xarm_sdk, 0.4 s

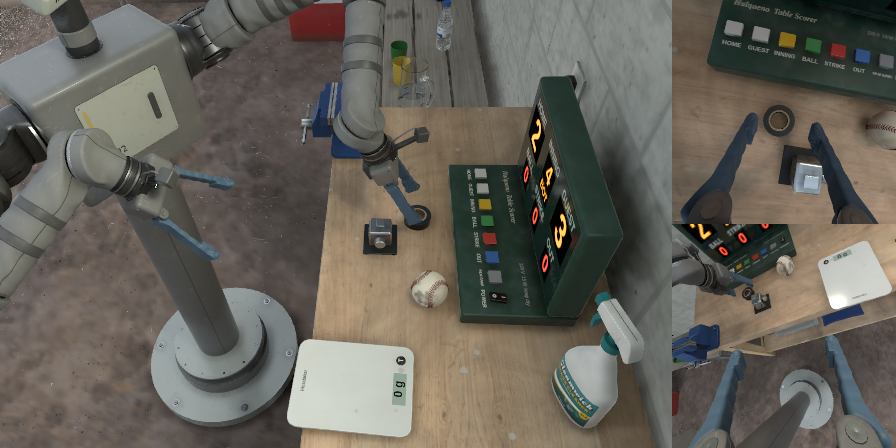R 400 -25 1120, 35 53 -77, 57 -78 -28, 124. L 545 356 952, 33 29 -90, 66 -75 0, 81. Camera 1023 -298 1843, -48 43 -77, 72 69 -6
right.set_servo_cartesian([399.5, -24.9, 1120.1, -160.1, -35.1, 24.4])
right.set_gripper_position(850)
left.set_servo_cartesian([544.5, 355.9, 952.3, 179.8, -26.2, 41.2])
left.set_gripper_position(554)

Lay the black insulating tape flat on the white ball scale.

right.set_servo_cartesian([399.6, -25.0, 1120.0, -160.2, -35.1, 24.3])
left.set_servo_cartesian([532.2, 357.3, 952.5, 180.0, -25.8, 39.9])
left.set_gripper_position(624)
